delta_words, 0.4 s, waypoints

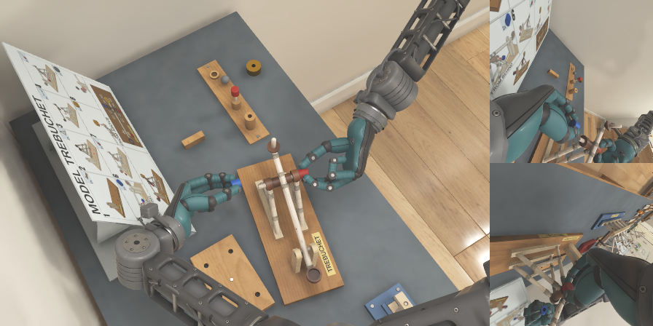R 78 968 485, -95 0 -31, 27 50 -82, 10, tips 15 33 124, 24 60 125, 6 57 125, -10 43 56. L -63 958 453, 93 11 35, 35 -53 -77, 10, tips 15 -34 124, 23 -59 126, 6 -59 125, -10 -43 56. Base. Camera 1108, -3 89 46, 100 4 0

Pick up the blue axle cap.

R right 0 close 10t501510497i499495498m500496498r500500500 L right 24 down 8 near 9 tipaway 4 cw 3 tipright 5 close 10t501489497i499506498m500505498r500501501 B500500500
